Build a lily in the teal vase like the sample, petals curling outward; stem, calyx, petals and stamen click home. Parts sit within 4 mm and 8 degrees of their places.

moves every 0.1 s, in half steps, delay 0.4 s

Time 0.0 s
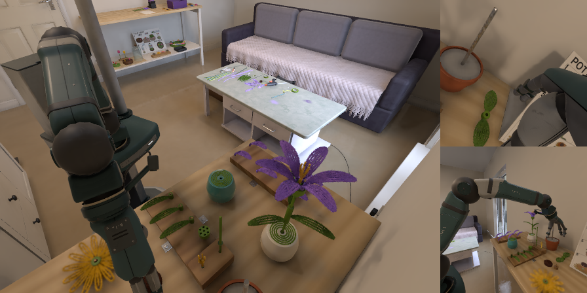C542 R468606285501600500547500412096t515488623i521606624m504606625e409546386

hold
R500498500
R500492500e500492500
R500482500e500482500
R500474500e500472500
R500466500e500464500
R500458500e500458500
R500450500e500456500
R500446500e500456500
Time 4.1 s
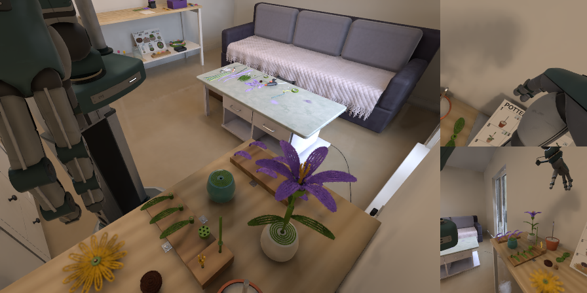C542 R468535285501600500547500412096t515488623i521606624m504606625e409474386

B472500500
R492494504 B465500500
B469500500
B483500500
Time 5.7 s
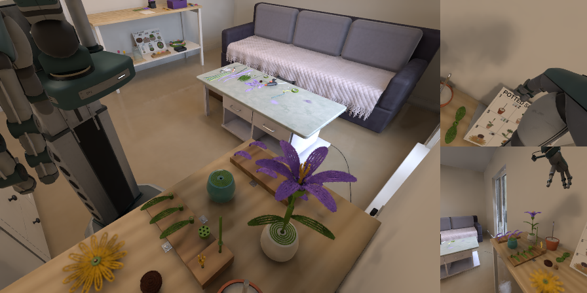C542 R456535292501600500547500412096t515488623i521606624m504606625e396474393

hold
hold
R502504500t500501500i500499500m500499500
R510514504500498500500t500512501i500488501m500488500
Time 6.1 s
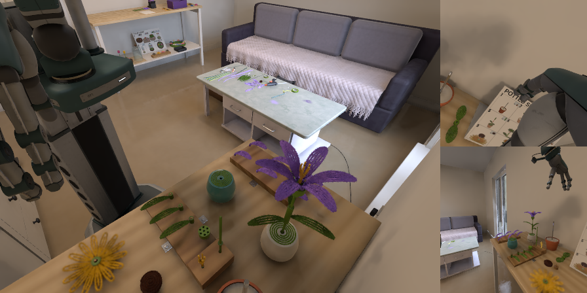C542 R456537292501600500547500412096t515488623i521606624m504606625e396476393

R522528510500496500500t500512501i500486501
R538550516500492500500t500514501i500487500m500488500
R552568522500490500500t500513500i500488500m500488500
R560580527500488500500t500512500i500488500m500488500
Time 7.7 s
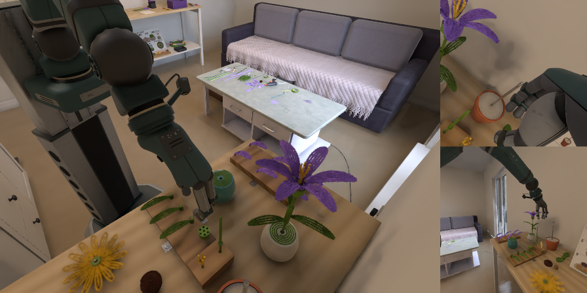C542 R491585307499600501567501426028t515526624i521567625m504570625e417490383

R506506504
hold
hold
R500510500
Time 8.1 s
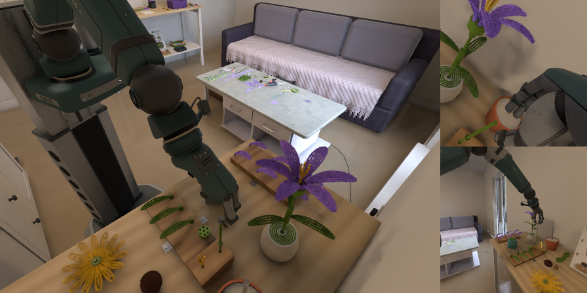C542 R498594310499600500570501429030t515525624i521569625m504570625e423496381

R502524500
R504536498498500498500
R504540498
R502538498
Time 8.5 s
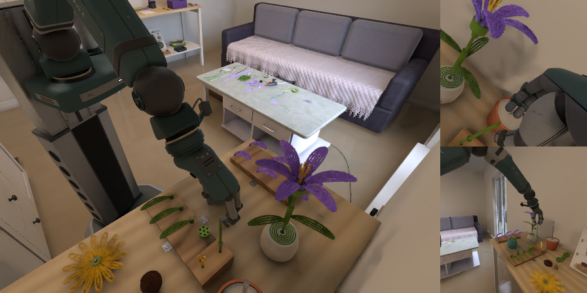C542 R498595310500600500570501429030t515525624i521569625m504570625e423496381

R502530498
R502516498
hold
R500500500
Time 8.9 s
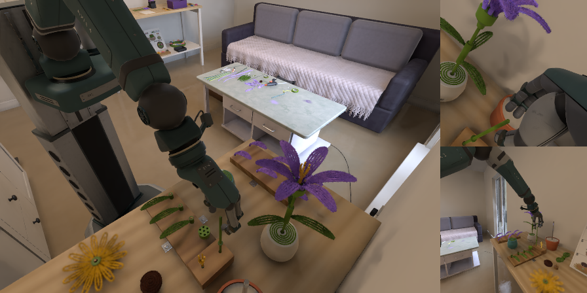C542 R499603310500600500570500429030t515525624i521569625m504570625e425500379

hold
Rt500504500i500495500m500495500
hold
Rt500504500i500495500m500495500
Rt500504500i500495500m500495500
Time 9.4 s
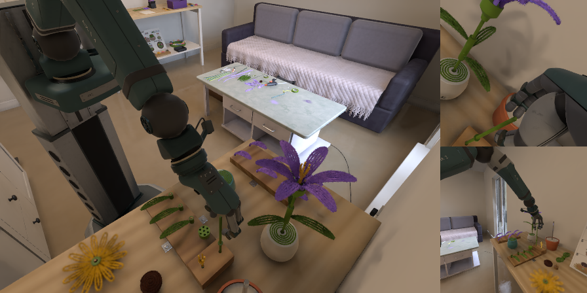C542 R499605310501600500570499429030t515525624i521569625m504570625e426501378

Rt500504500i500495500m500495500
Ri500495500m500494500
Rt500504500i500495500m500495500
Rt500504500
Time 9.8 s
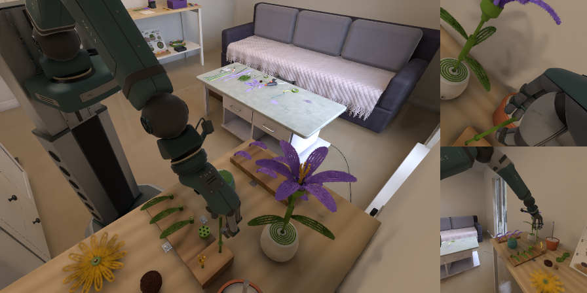C542 R499605310501600500570499429017t515530624i521562625m504563626e426501378

Rt500504500
Rt500501500i500498500m500498500
Rt500503499i500497499m500498499
Rt500501499i500499499m500499499
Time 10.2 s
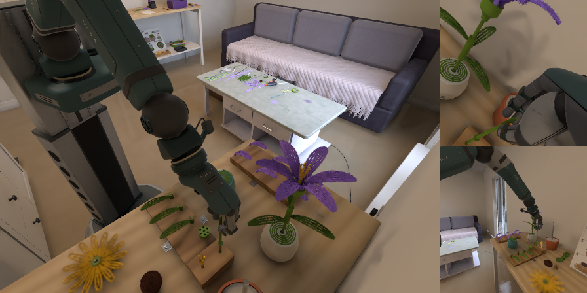C542 R499605310501600500570499429008t515534624i521557626m504557626e426501378

Rt500501500i500501500m500501500
Rt500499500i500501500m500501500
Rt500502500i500499500m500499500
Rt499502500i500497499m500497499
Rt500502500i500497499
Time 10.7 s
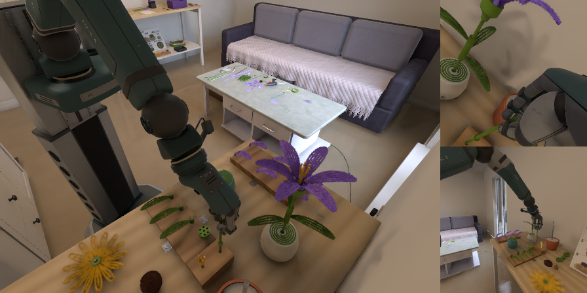C542 R499605310501600500570499429004t516537624i521555625m504556625e426501378

Rt500503500i500497499m500497499
Rt501504499i500497499m500497499
Rt501505499i500497499m500497499
hold
Rt500505499i499497499m500497499
hold
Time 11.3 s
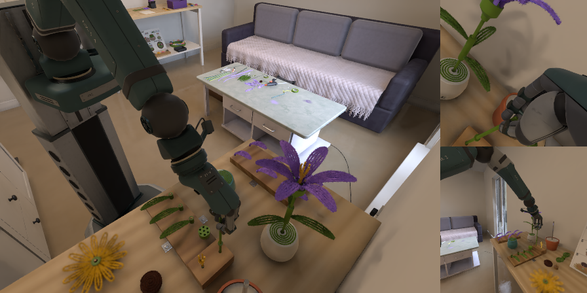C542 R499605310501600500570499429000t515539624i521552624m504553624e426501378

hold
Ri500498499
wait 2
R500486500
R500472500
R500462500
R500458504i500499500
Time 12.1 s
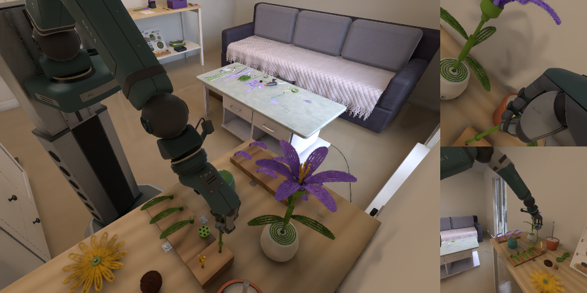C542 R499605310500600500570499429000t515541624i521551624m504551624e426501378

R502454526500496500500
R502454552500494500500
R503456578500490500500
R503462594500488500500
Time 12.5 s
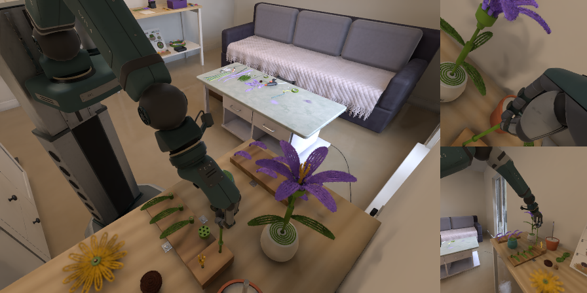C542 R500598310501600499570499429000t515542624i521551624m504550623e424498380

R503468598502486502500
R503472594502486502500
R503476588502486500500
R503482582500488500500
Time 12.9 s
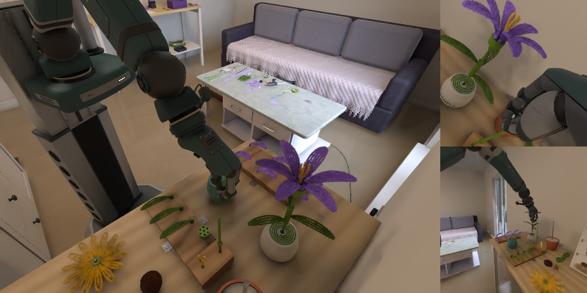C542 R500590324501600499575499434000t515542624i521552624m504550623e420488389

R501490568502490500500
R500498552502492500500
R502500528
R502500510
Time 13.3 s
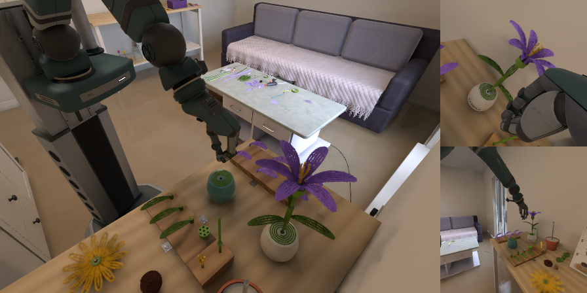C542 R500584342501600499581499441000t515542624i521552624m504550623e416481399

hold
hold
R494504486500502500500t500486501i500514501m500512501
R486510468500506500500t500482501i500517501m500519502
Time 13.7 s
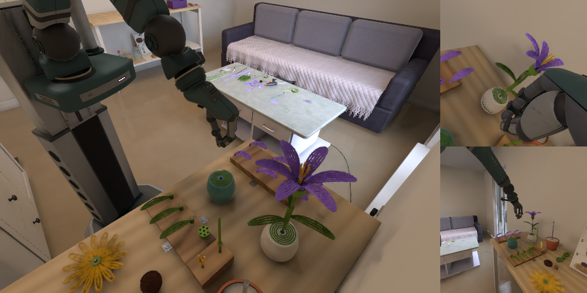C542 R500584349501600500583499444000t515542624i521552624m504550623e415479402

R479518438500512500500m500517502
R477524414500516502500
R483528398500516502500
R495526392500516500500m500501500
R505524396500514500500
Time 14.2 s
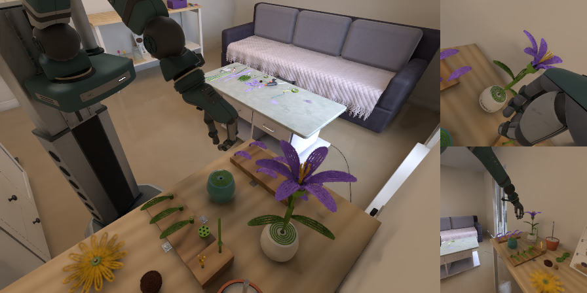C542 R498585345501600500581499441021t515529625i521565625m504564625e415481399

R511520404500510500500
R511514424500508500500
R508508448
R504504474
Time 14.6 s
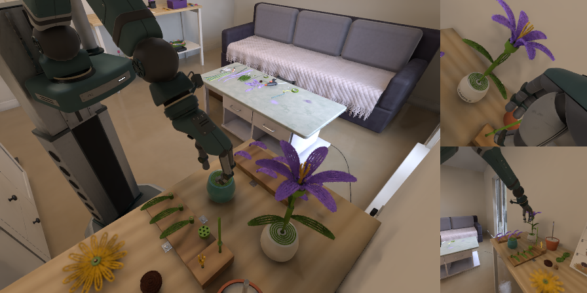C542 R496591324500600500574500432030t515524625i521569625m504569625e420489388

hold
hold
hold
R498510500
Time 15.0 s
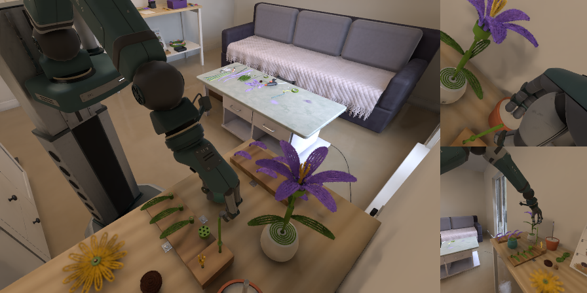C542 R499593311499600501570501429030t515524625i521569625m504569625e423495382

R498524500
R500536498500500500500
R500540498
R500538500
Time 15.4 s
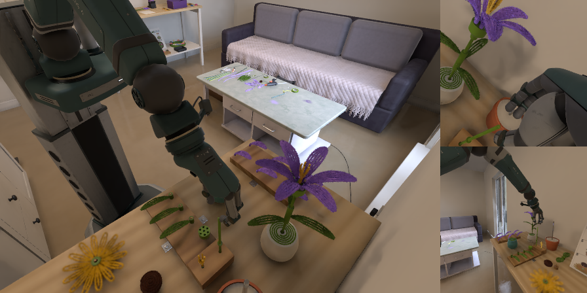C542 R498595310500600500570501429030t515524625i521569625m504569625e423496381

R498532500498500498500
R500518500
hold
hold
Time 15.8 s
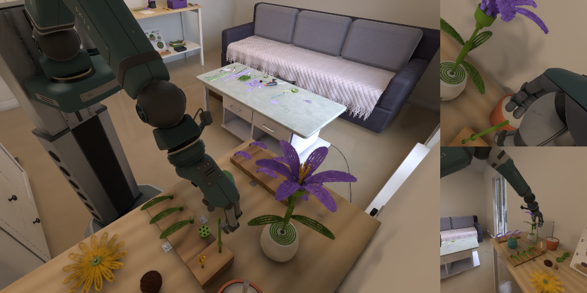C542 R498602310499600500570501429030t515524625i521569625m504569625e425499379

hold
Rt500506500i500496500m500495500
hold
Rt500506500i500496500m500495500
Rt500505500i500495500m500495500
Rt500505500m500495500
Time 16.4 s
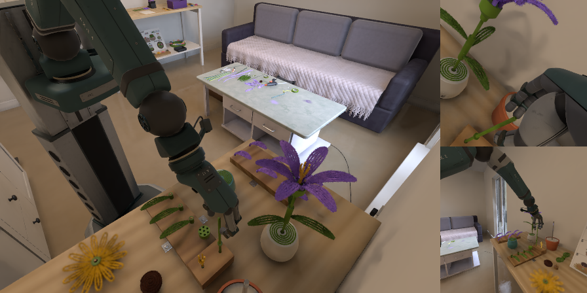C542 R499604310500600499570499429030t515524625i521569625m504569625e425500379

Rt500505500i500495500m500495500
Rt500505500i500495500m500495500
Rt500502500i500497500m500499500
Rt500505498i500498499m500498499
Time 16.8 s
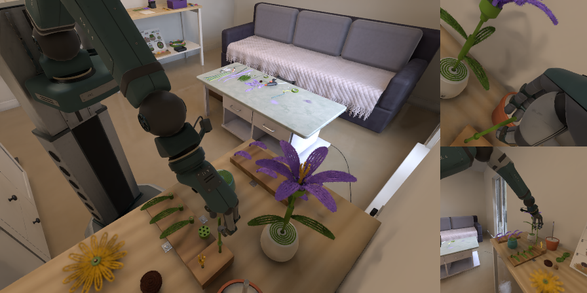C542 R499604310500600499570499429016t515531625i521563625m504562625e425500379

Rt500501500i500499500m500499500
Rt500504499i500498500m500498500
Ri500498500m500499500
Rt500499500i500499500
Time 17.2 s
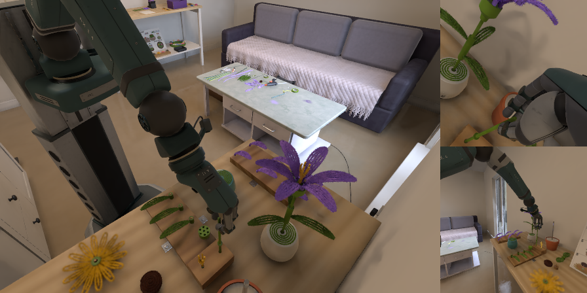C542 R499604310500600499570499429004t515538624i521557625m504557625e425500379

hold
hold
Rt501504499i500497499m500497499
hold
Ri500497499m500497499
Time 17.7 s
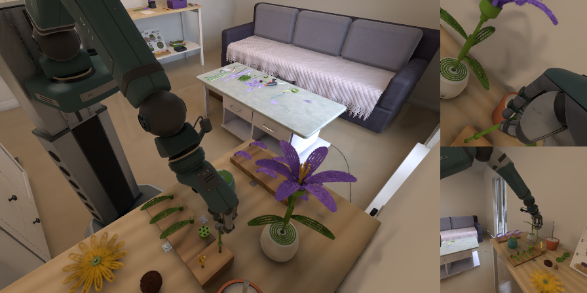C542 R499604310500600499570499429002t515539624i521556625m504556625e425500379

Rt500504499i500497499m500497499
Rt500504499
Ri500497499m501497499
hold
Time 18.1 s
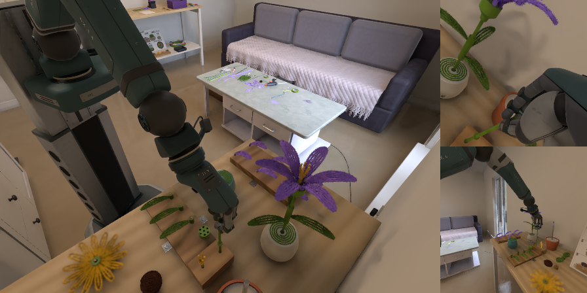C542 R499604310500600500570499429000t516541623i521554625m504553624e425500379

Rm500497499
Ri499497499
Rm500498499
hold
hold
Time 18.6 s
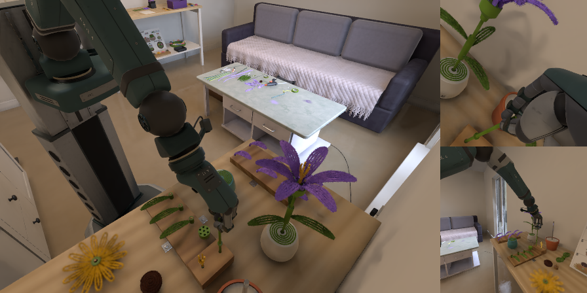C542 R499604310500600500570499429000t516542623i521552624m505551624e425500379

R500486500
R500470500
R498460500
R498458500
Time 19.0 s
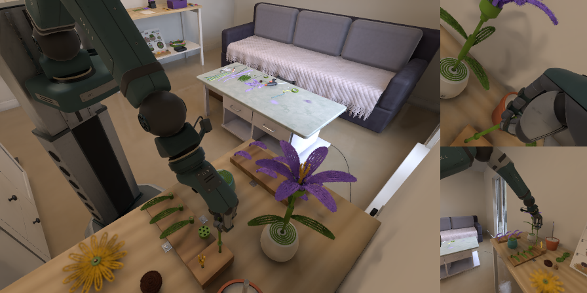C542 R499604310500600500570499429000t516541623i521552624m504551624e425500379

R500462500
R502466500
R500480500
R500492500
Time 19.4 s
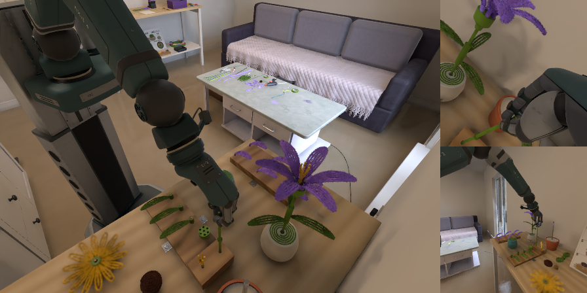C542 R498597310500600499570499429000t516542623i521552624m504551624e423497381

hold
hold
R502494520500498500500
R502486542500494500500
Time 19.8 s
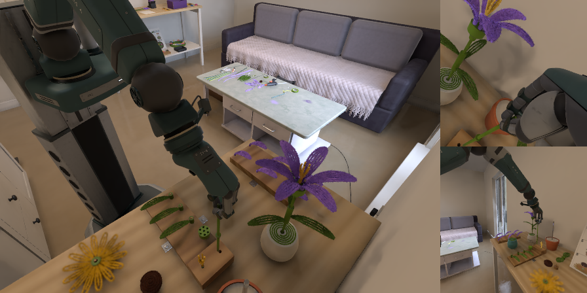C542 R498593310500600500570499429000t516542623i521552624m504551624e422495382

R503476570500490500500
R505472590502488500500
R507470598502486500500
R509470600500486500500
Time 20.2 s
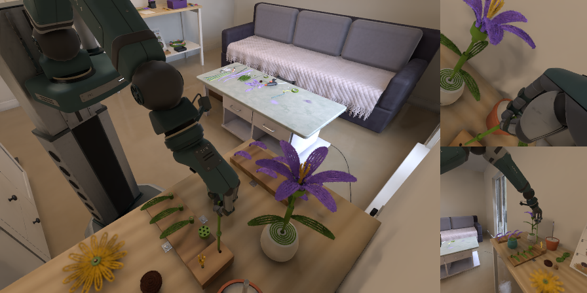C542 R499591316500600499572499431000t516542623i521552624m504551624e422493384

R507476596500486500500
R505482588502486502500
R501490574502488502500
R501496556502492500500
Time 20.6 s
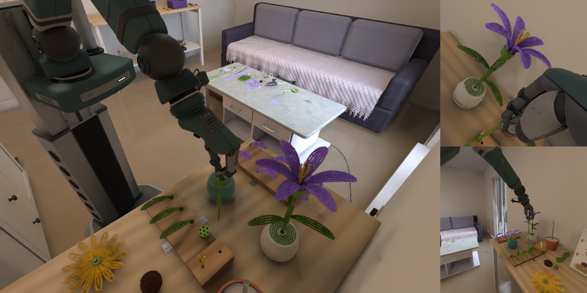C542 R500585335501600499579499438000t516542623i521552624m504551624e418484395

R500500532
hold
R502500502
hold
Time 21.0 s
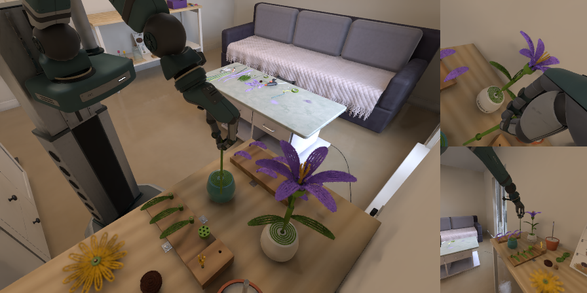C542 R500583348500600500583500444000t516542623i521552624m504551624e415479402

hold
hold
R500500514500496500500
R500502530500494500500
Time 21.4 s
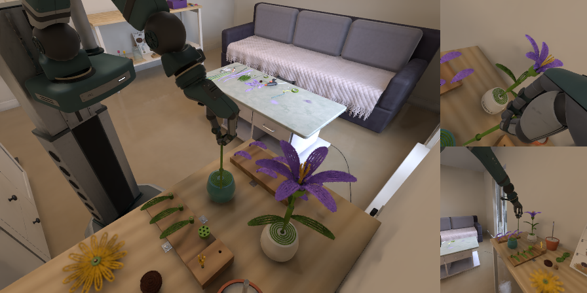C542 R500583350500600500583500444000t516542623i521552624m504551624e414479402

R498504546500492500500
R498506552500492500500
R500504548500492500500
R502504540500492500500
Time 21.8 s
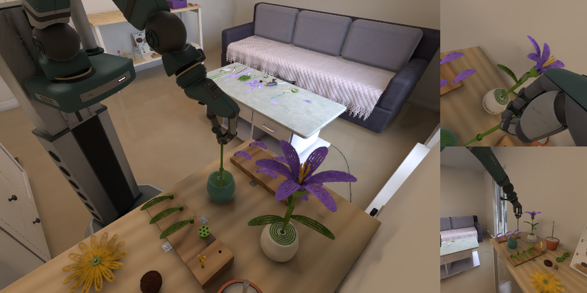C542 R500583352500600500584500446000t516542623i521552624m504551624e414478403

R500502524
R502502508
R500506502
R500512500
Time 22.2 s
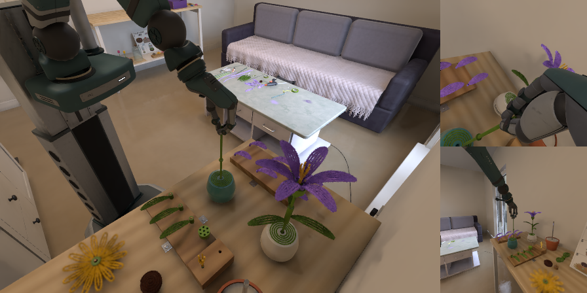C542 R500584362500600500587500451000t516542623i521552624m504551624e413477407

R500514500
R500516500
R498522498
R498526498
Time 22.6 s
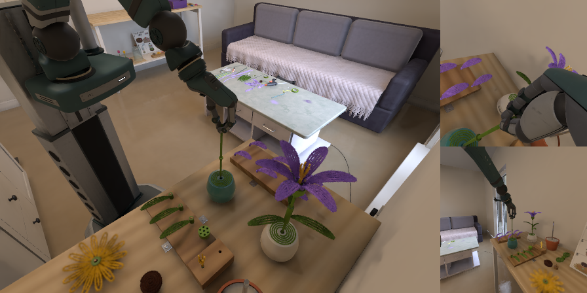C542 R500586363500600500587500451000t516542623i521552624m504551624e413477407

R498526496
R498524496
R498516498500500500500
hold
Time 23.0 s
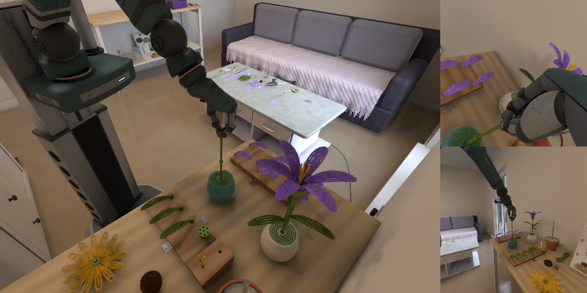C542 R499590363500600500587500451000t516542623i521552624m504551624e415478406

hold
hold
Rt500502499i500501500
Rt499490502i501511503m500508502
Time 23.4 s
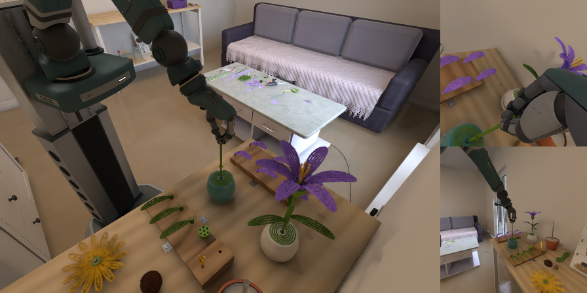C542 R499593362500600500587500451000t516542623i521552624m504551624e417480405

Rt499478504i502530505m500522505
Rt500461503i503547501m500542504
Rt500458498i502535498m502542500
Rt501473497i501519497m502528498
Rt500482496i500510497
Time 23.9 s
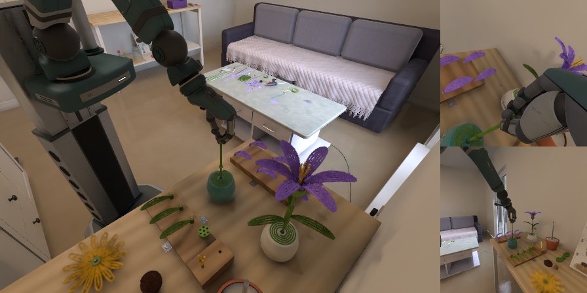C542 R499593362500600500587500451015t515532625i522565628m504560626e417480405

Rm501508498
hold
Rm500504499
hold
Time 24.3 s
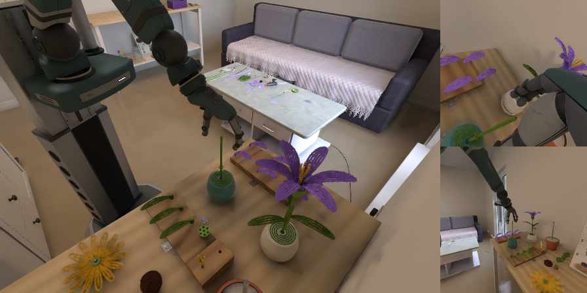C542 R499593362500600500587500451091t516495625i524601626m506600627e417480405

hold
hold
R500506498498500496500
R500514498494500492500
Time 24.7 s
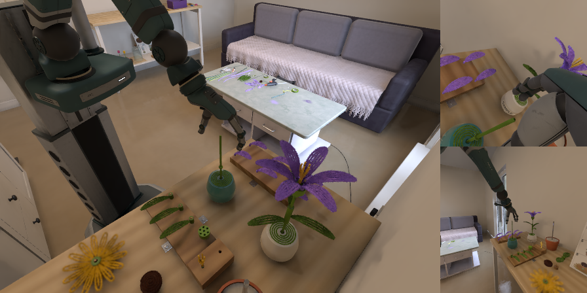C542 R499593362500600500587500451096t515488623i524606624m507606625e417480405

R502526498490500484500
R504534496488500478500
R508538494484502472500
R514536490484500470500
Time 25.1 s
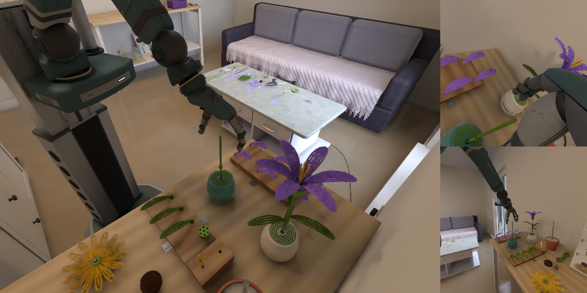C542 R499594362502600498587498451096t515488623i524606624m506606625e417480404

R522536486482500470500
R526534484482500472500
R522530486486500476500
R516526490490500480500
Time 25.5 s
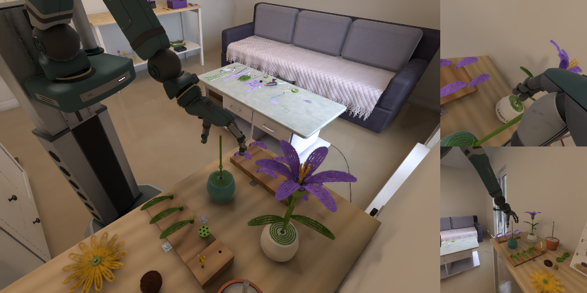C542 R501601361519598489585479452096t515488623i524606624m506606625e422484401

R508524496494500488500
R504524498
R500522500
R500522500
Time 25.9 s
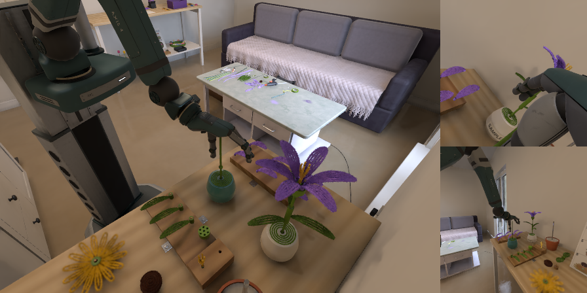C542 R507608357537590478578457455096t515488623i524606624m506606625e431493397

R498524500
R498528500
R500528500
R500526500
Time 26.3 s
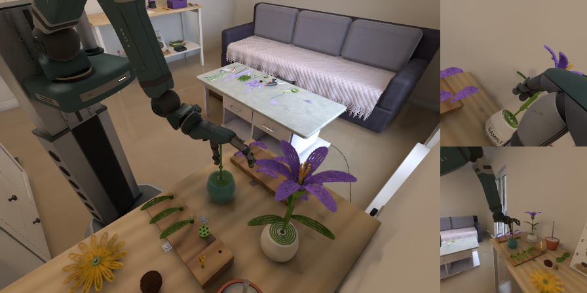C542 R508611357539589477577455456096t515488623i524606624m506606625e434496395

hold
hold
hold
hold
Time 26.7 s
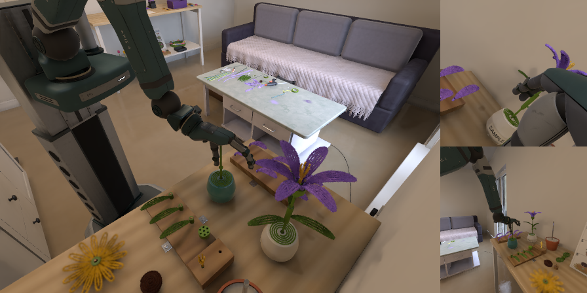C542 R508612357538590478578456456096t515488623i524606624m506606625e434496395

R502510504
R502494504
R502474506502500498500
R494452512506500506500
R478438520514500522500
